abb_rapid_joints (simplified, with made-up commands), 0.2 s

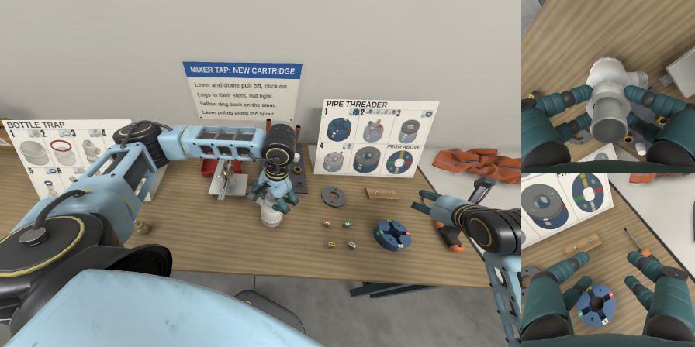R joints 13 40 -10 124 22 -84 124, 540 -301 1010, 70 -10 -70, -14 -99 0, 46, tips 19 -31 131, 19 31 131, -19 31 131, -19 -31 131. L joints 74 42 -78 120 -101 97 145, 388 114 978, 0 1 -100, 36 93 1, 31, tips 19 24 110, 19 -23 111, -19 -23 111, -19 24 111. Torso joints 740. Base. Head 25 50. Camera 123 32 1436, 58 27 -77, 42 -91 0
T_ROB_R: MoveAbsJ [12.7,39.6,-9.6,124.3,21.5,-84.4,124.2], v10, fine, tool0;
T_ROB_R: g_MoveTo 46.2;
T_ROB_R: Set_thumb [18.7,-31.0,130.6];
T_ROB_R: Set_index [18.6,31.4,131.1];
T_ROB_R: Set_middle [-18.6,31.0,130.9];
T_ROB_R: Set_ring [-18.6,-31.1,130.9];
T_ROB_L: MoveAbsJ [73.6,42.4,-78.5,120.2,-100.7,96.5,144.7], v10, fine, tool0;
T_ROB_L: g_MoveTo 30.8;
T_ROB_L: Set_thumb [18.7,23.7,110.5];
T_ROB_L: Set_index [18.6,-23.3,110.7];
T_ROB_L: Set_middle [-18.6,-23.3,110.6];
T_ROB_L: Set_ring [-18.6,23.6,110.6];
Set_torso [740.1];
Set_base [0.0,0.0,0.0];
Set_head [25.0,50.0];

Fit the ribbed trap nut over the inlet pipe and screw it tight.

T_ROB_R: g_MoveTo 46.1;
T_ROB_R: Set_thumb [18.7,-31.4,130.5];
T_ROB_R: Set_middle [-18.6,31.6,130.4];
T_ROB_R: Set_ring [-18.6,-31.6,130.4];
T_ROB_L: MoveAbsJ [73.0,42.4,-79.0,120.1,-101.5,95.9,144.6], v30, fine, tool0;
T_ROB_L: g_MoveTo 15.9;
T_ROB_L: Set_thumb [18.7,14.2,106.5];
T_ROB_L: Set_index [18.6,-6.8,100.7];
T_ROB_L: Set_middle [-18.6,-6.2,100.5];
T_ROB_L: Set_ring [-18.6,6.1,100.1];
Set_base [0.0,0.1,0.0];
